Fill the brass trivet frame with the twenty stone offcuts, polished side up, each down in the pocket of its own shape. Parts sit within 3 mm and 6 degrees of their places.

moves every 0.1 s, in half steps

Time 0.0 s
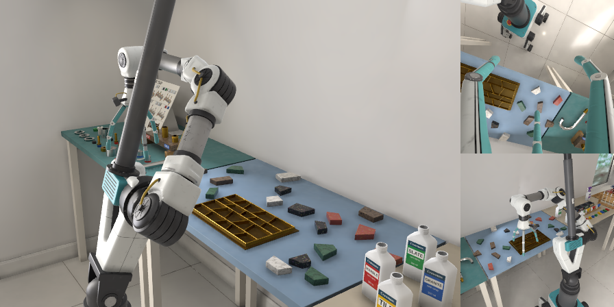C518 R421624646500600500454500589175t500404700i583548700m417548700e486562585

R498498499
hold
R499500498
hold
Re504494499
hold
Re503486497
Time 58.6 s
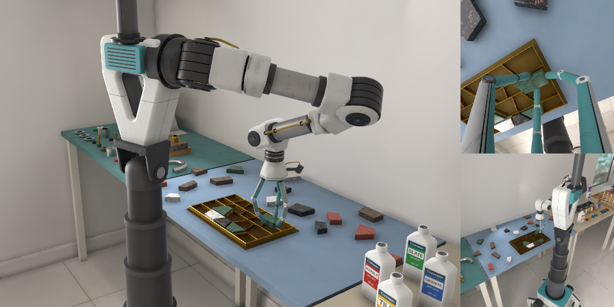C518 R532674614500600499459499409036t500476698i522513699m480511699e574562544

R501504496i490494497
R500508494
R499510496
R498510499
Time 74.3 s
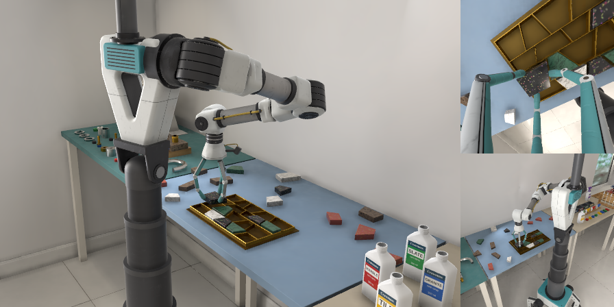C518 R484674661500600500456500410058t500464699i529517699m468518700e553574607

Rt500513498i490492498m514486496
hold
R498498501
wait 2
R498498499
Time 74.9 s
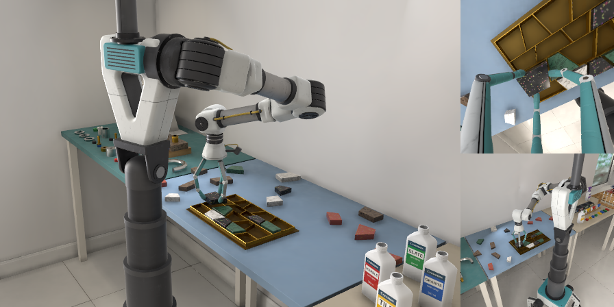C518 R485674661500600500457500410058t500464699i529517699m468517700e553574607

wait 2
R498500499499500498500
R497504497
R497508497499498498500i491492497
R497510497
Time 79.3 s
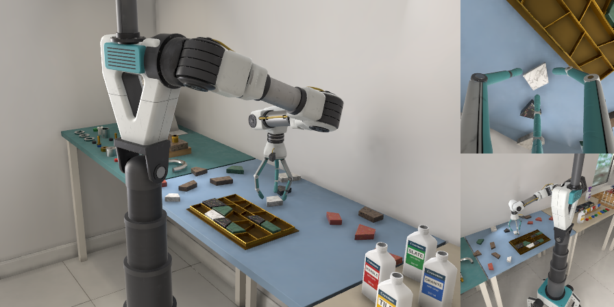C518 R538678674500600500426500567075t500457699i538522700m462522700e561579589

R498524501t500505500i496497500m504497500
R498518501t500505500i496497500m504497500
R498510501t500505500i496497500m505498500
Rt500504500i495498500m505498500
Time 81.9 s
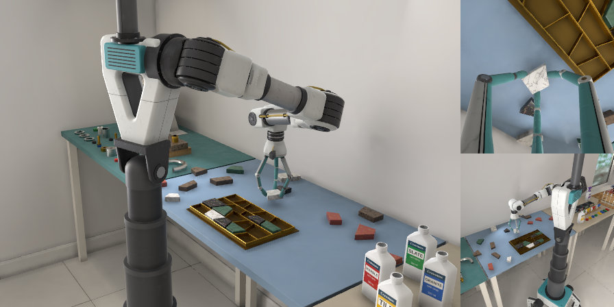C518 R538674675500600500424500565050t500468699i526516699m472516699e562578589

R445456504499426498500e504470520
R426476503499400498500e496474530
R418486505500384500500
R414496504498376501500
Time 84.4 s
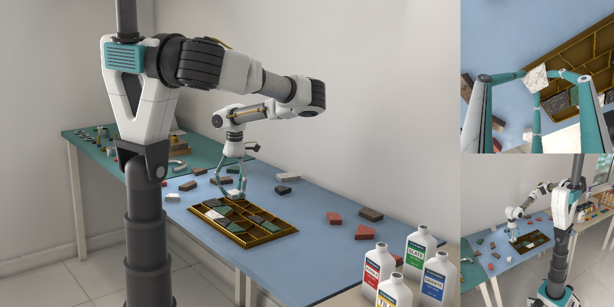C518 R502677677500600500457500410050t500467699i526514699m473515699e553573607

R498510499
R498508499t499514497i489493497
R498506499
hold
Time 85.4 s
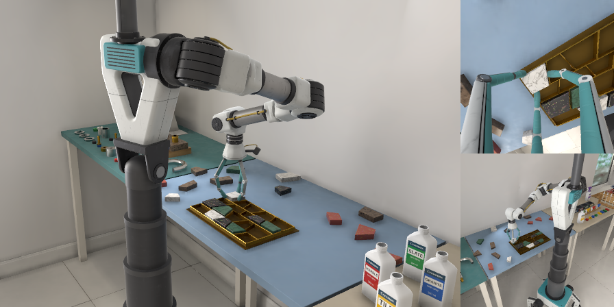C518 R502679677500600500456500410053t500465699i527515699m471516699e553574607

Rt500498500i501501500m498501500
R498494501t500498500i502501500m498501500
R498484501t500494500i506503500m494503500
R500474500t500494500i508504500m492504500
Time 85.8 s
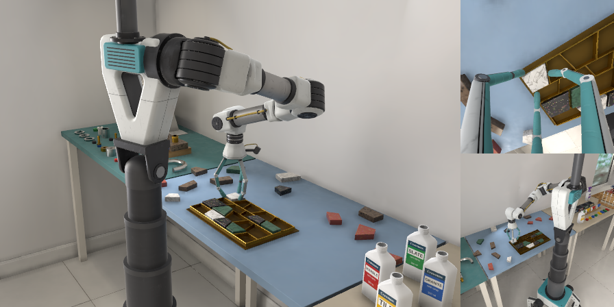C518 R502678677500600500456500410063t500460699i532518699m467518699e553574607

R505464503i506504500m495503500
R517460508500498500500
R547464526500496500500
R579472543500492500500
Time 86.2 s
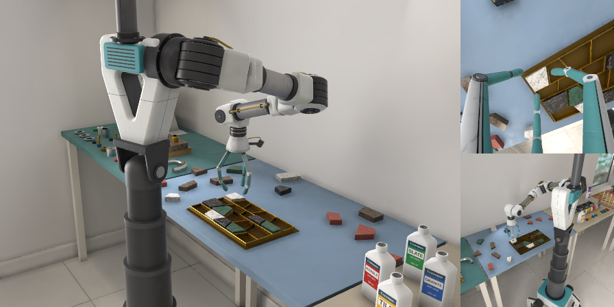C518 R507672679500600500458500409070t500458699i536521699m464520699e555570607

R611482557500492500500
R625492564500490500500e503474510
R632496568499490498500e495484512
R633500569501488498500e486490523
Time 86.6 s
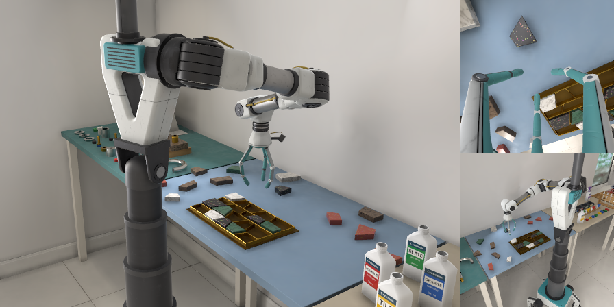C518 R528671690500600500463499407070t500458699i536521699m464520699e555566608

R625506565501490498500
R613510559502492499500
R581512541502494499500
R551512525
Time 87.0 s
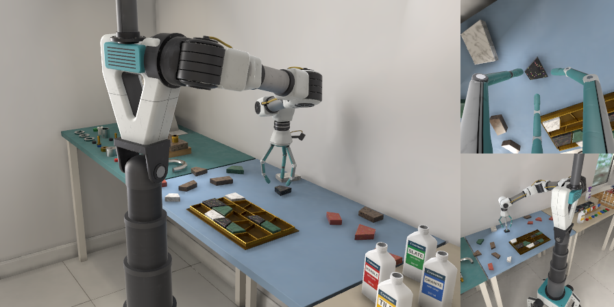C518 R545673699499600500467500406070t500458699i536521699m464520699e551567613

R522512510
R507508504499498498500
hold
hold
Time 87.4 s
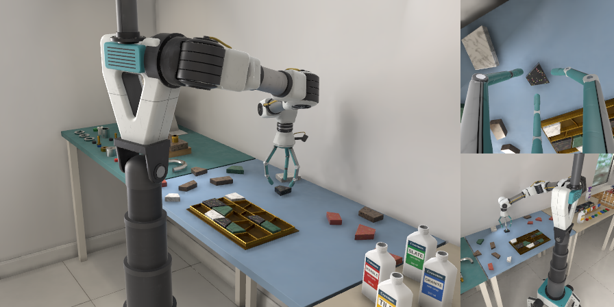C518 R549675700500600500469500405070t500458699i536521699m464520699e549569614

hold
hold
hold
R496506501502502499500t500502500i498499500m502499500
R496516501502504499500t500504500i496498500m504498500
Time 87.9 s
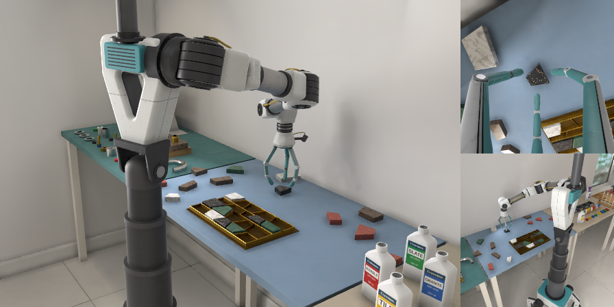C518 R549675700500600500468500405070t500459699i536521699m464520699e549569614

R494526502500506500500t500504500m504498500
R494530502t500504500i496498500m504498500
R494526502499504498500t500504500i496498500m504498500
R496518499t500504500i496498500m504498500
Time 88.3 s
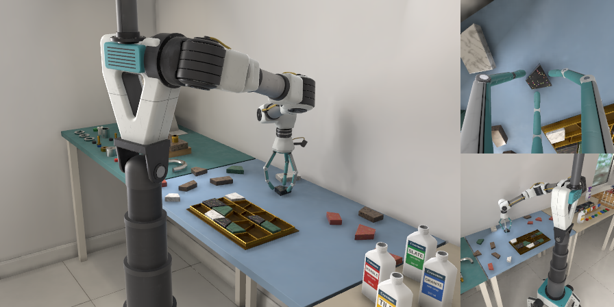C518 R548681701500600500466500406057t500465699i530518699m470517699e547572615

R498508499t500504500i496498500m504498500
Rt500504500i496498500m504498500
Rt500504500i496498500m504498500
Rt500504500i497498500m504498500
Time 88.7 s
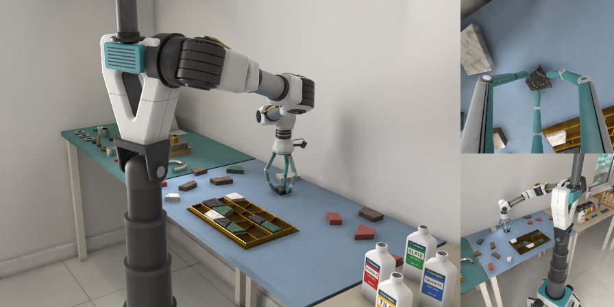C518 R548682701501600500465500406046t500470699i525515699m475515699e546573615

Rt500504500i497497500m504498500
Rt500504500i497497500m504498500
R498498499t500504500i501500500m499500500
Rt500503500i495498499m505497499
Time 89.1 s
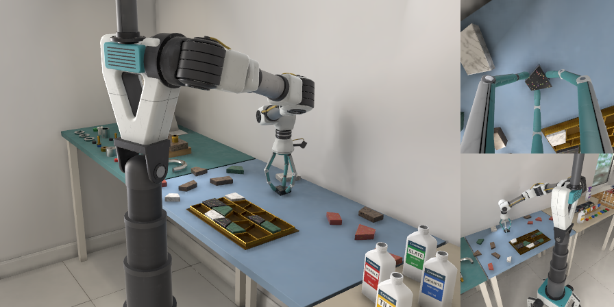C518 R548682701501600500465500406043t500474699i525514699m476514700e546573615

Rt500507498i488494497m512493497
Rt500511496i482490494m518489494
Rt500512497i483490495
R498494499i484491495
R496480499m517491495
R496462499
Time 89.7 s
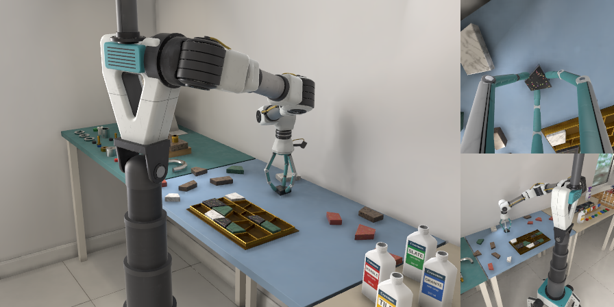C518 R548682701501600500465500406039t500474699i523513699m477513699e547572615

R492444494500506500500e522466491
R483438486500516500500
R463444467500542500500
R443458448501568502500
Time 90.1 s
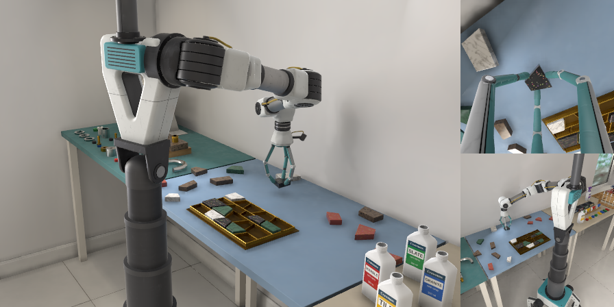C518 R547673699501600500460500408039t500474699i523513699m477513699e552567612

R423474431501590502500
R414486421500602500500e537504448
R407494417498610501500e529512450
R404498415498612501500e524516453
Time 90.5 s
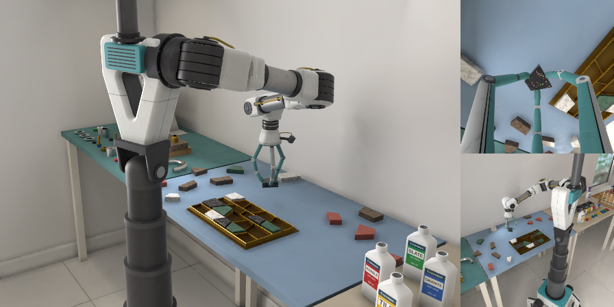C518 R533669687501600501416501446039t500474699i523513699m477513699e559567603

R404502415499614502500
R407504417501612502500
R412510421500608500500
R421512429500596500500
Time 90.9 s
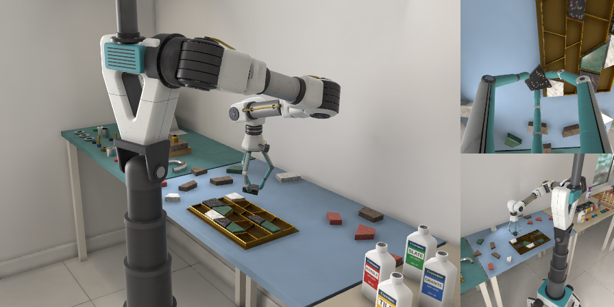C518 R519670674500600501400500500039t500474699i523513699m477513699e561572596

R441514448498572501500
R461516468499546502500
R481514485501524502500t500511497i484493496m516490495
R490510495500510500500
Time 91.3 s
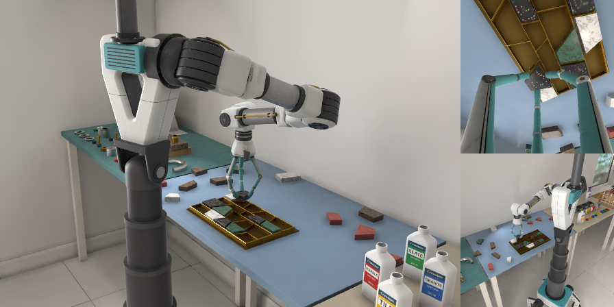C518 R510673665500600500409500541039t500474699i523513699m477513699e560578592

R495504497500502500500
hold
hold
hold
hold
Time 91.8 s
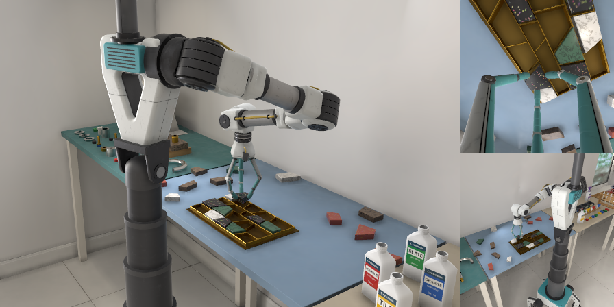C518 R509674665500600500409500542039t500474699i523514699m477513699e560579592

R498498501
R500500500
R500504500500498500500
R499508498
R498508499
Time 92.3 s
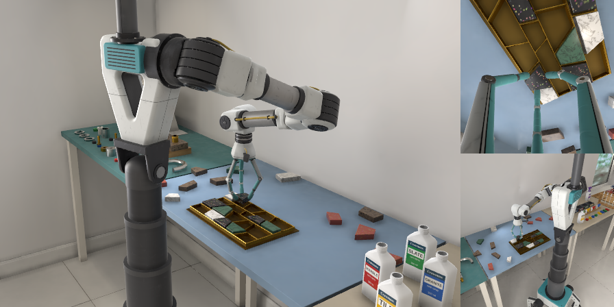C518 R510675665500600500409500541039t500474699i523514699m477513699e560579592

R498508499
R498508501
R498508501i484491495m517491495
R498508501
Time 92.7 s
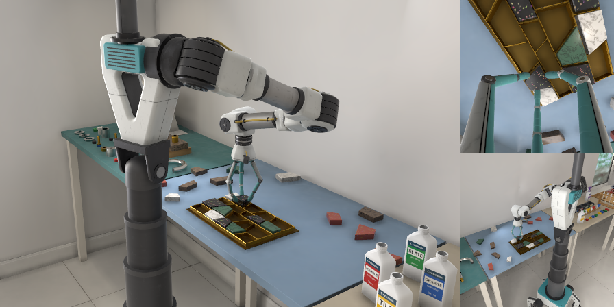C518 R510677665500600500409500541039t500474699i523513699m477513699e559580592

hold
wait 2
R498498499t500508498i488494497m513493496
R498500499t500503499i496498499m504497499
Rt500499500i501500500m499500500
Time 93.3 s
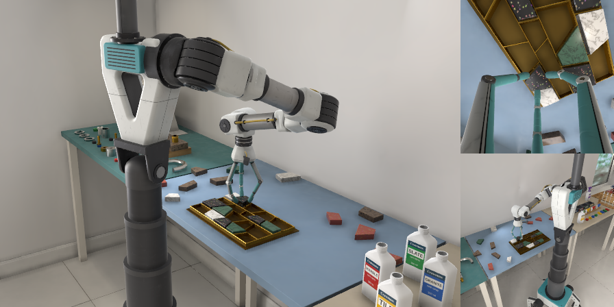C518 R510678665500600500409500541040t500474699i523513699m477514699e559580592

Rt500499500i501501500m499501500
R496496501t500498500i501501500m499501500
R496494501t500498500i502501500m498501500
R496486501t500495500i505502500m495503500
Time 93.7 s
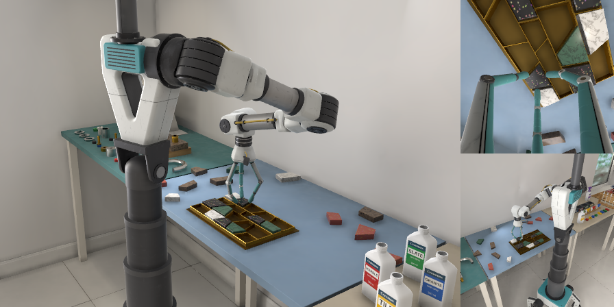C518 R510678665500600500409500541044t500472699i525514699m476514699e559580592

R499478498t500489500i509505500m490506500
R507470496499496498500t500486500i511507500m488507500
R522468489499492498500e519472486
R555472480500480500500t500496501e532462466
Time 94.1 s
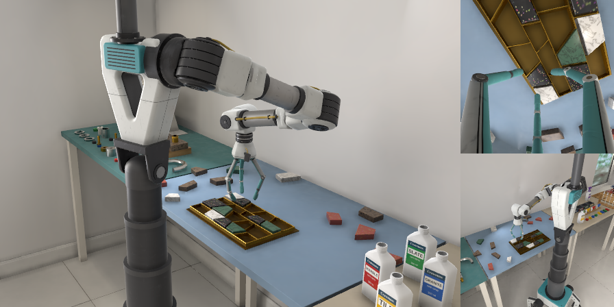C518 R511674665500600500408500539073t500457699i537521699m463522699e561578591

R588478466500468500500e543454441
R620486454500456500500
R639492447500450500500
R647496447500446500500
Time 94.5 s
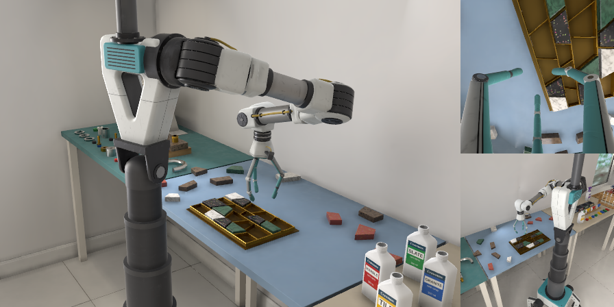C518 R529671658500600500402500518075t500456700i538522699m462522699e568570580

R649498446500446500500
R649496446499446498500
R648496444499446498500e522458427
R646500445499446498500
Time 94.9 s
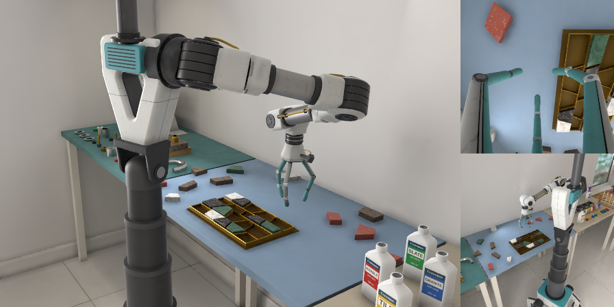C518 R551671650500600500400500490075t500456700i538522699m462522699e573564565

R647502447499446498500
R639506449499448498500
R626508455499454498500
R590512465499464498500
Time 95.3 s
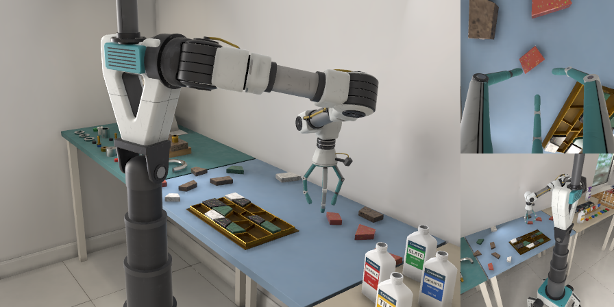C518 R579672640500600500409500458075t500456700i538522699m462522699e575560557

R556512477500478500500
R524510489
R507506496499496498500
hold
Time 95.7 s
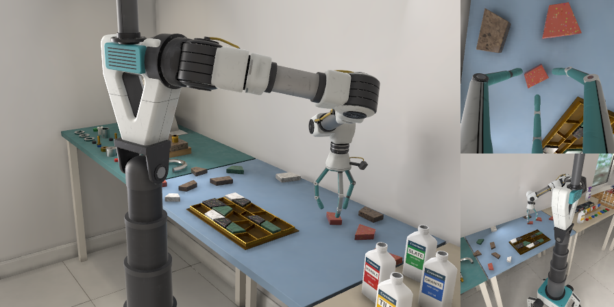C518 R587675637500600500414500449075t500456700i538522699m462522699e575560555

R496500501
hold
hold
R498506499t500505500i496497500m504497500
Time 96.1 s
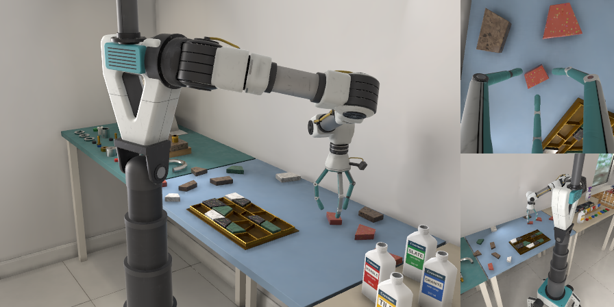C518 R587675637500600500414500449074t500457700i538522699m462522699e575560556

R498516499500502500500
R500526500t500505500i496497500m504497500
R500530500t500506500i496498500m504498500
R500526500500502500500t500506500i496498500m504498500
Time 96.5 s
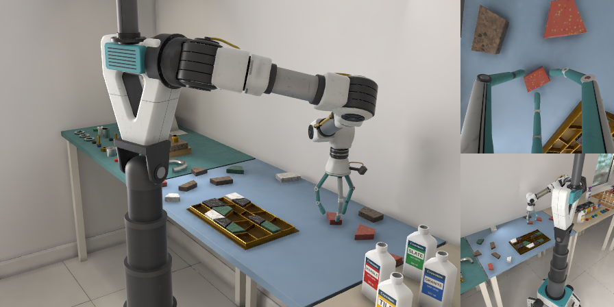C518 R587680637500600500414500449060t500465700i532518699m468519700e574562557

R498518499t500506500i496498500m504498500
R498508499t500506500i496498500m504498500
Rt500506500i496498500m504498500
Rt500506500i496498500m504497500
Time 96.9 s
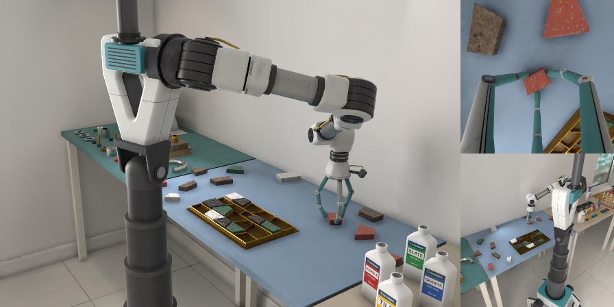C518 R587682637500600500413500450048t500472700i527516700m473516700e574564558

Rt500501500i496497500m504497500
Rt500502499i499499500m501499500
Rt500508498i493496498m507496498
Rt500513496i487493496m513492496
Rt500515496i483490495m517490495
Rm517489495
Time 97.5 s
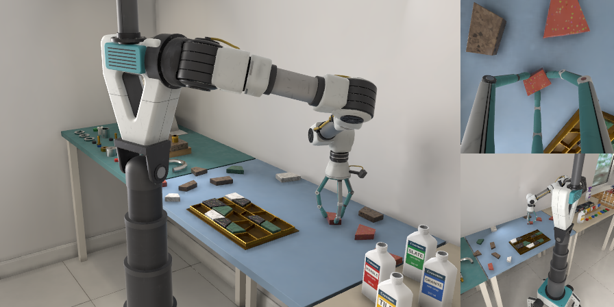C518 R587682637500600500413500450043t500475699i525515699m474516699e574564558

hold
Ri487491496m516488495
Ri487492496
Re496514495
Re492534486
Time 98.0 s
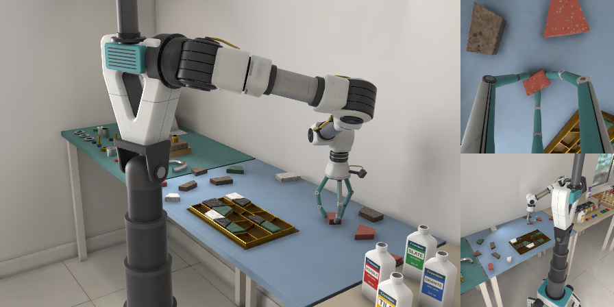C518 R587682637500600500413500450042t500475699i524514699m475516699e574564557

Re487552477
Re484558473
Ri486492496m516487495e481562476
Re477562480
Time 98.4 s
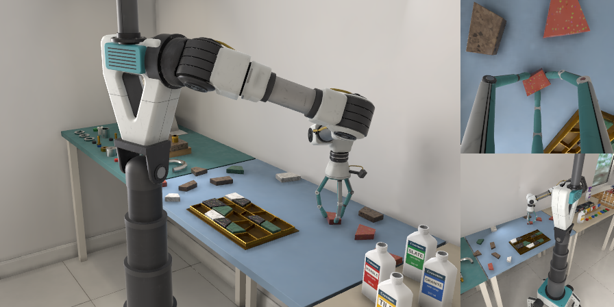C518 R587682637500600500413500450042t500475699i523514699m474516699e571573554

Re476562482
Re473562485
Re471562488
Re468564491
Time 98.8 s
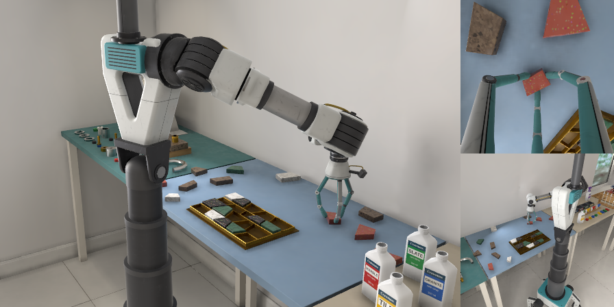C518 R587682637500600500413500450042t500475699i523514699m474515699e567583551

Re465566494
R498496501e462566497
Ri487492496m516486494e459566502
Re456566505
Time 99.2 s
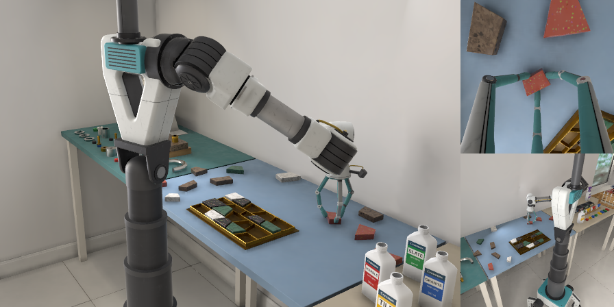C518 R587682637500600500413500450042t500475699i523514699m474515699e561595550

Re451568510
R498492499e459554510
R498476499t500513497i488491496m516487495e482522503
R495458497
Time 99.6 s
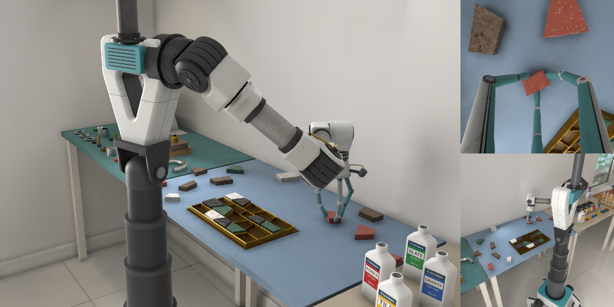C518 R587680637500600500413500450042t500475699i523514699m474515699e554604551

R486442494499496498500
R466438483500492500500
R432446468500484500500
R398462451500478500500
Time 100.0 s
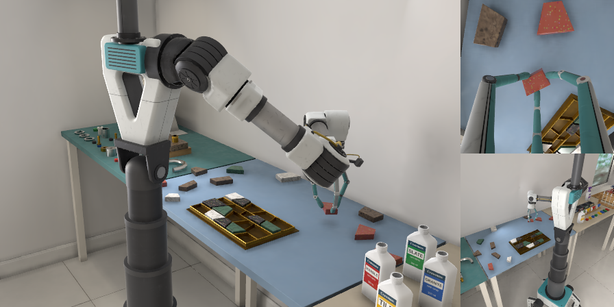C518 R581671634501600500416501445042t500475699i523514699m474515699e556601547

R371478438500470500500
R357490431498468501500
R350496429499466502500
R350498427499466502500e480496425
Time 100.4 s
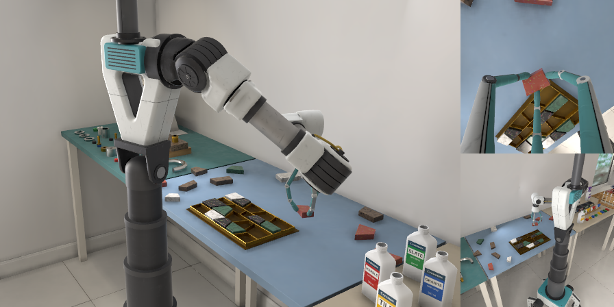C518 R557669623501600500428501431042t500475699i523514699m474515699e554600533

R350498427499464502500t499513497i489492497m517487494
R350498427500464500500
R350502429498466501500
R359504433499468502500
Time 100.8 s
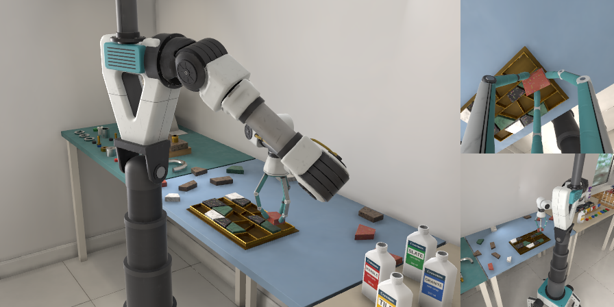C518 R532670610501600500444501417042t500474699i523513699m474515699e551600522

R384506444499474502500
R408508456501478502500e470516467
R423510466500482500500e429554463
R438512472498486501500e417562464
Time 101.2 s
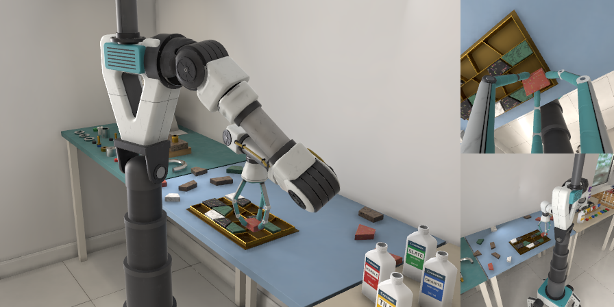C518 R516671603500600501455501410042t500474699i523513699m474515699e545604517

R452512479498490501500e433546470
R473512487e474514481
R488510495t499513496i490493497m516486494e503494489
R496506499e513488494
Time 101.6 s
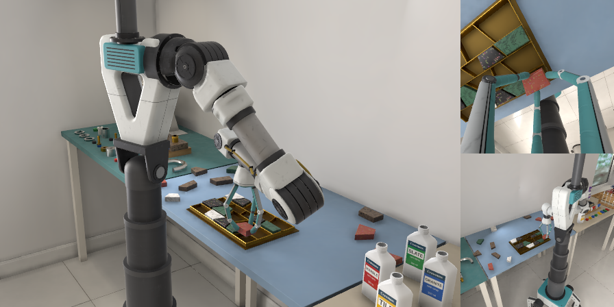C518 R512674601500600500458500409042t500474699i523513699m474514699e536610514

hold
hold
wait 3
R498500501
hold
